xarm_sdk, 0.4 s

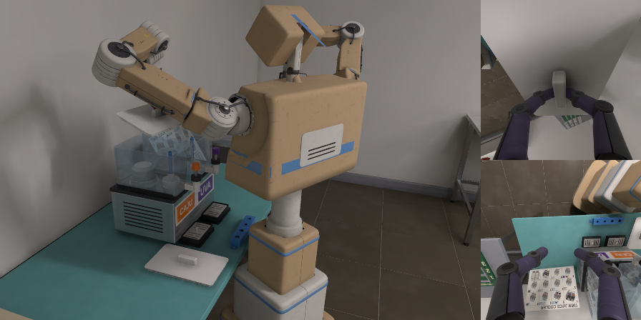R 349 -330 474, 8 4 -100, -43 90 0, 42, tips 0 -29 146, 0 29 147. L 414 238 519, 37 -31 -88, 91 31 28, 11, tips 0 13 145, 0 -15 146. Base. Camera -782 887 868, 70 -61 -37, -64 -76 3
right.set_servo_cartesian([349.2, -329.9, 474.3, -180.0, 5.1, -154.8])
right.set_gripper_position(283)
right.move_thumb(0.0, -29.2, 145.7)
right.move_index(0.0, 29.4, 146.8)
left.set_servo_cartesian([413.5, 237.5, 519.3, 162.2, 23.2, 101.4])
left.set_gripper_position(74)
left.move_thumb(0.0, 12.9, 144.9)
left.move_index(0.0, -14.6, 145.9)
base.move(0.0, 0.0, 0.0)

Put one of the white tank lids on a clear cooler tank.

right.set_servo_cartesian([349.1, -329.9, 474.2, -180.0, 5.1, -154.8])
right.set_gripper_position(279)
right.move_thumb(0.0, -29.1, 145.3)
right.move_index(0.0, 29.4, 146.9)
left.set_servo_cartesian([450.9, 211.5, 529.6, 166.5, 23.3, 124.2])
left.set_gripper_position(0)
left.move_thumb(0.0, -15.6, 128.2)
left.move_index(0.0, 27.4, 118.0)
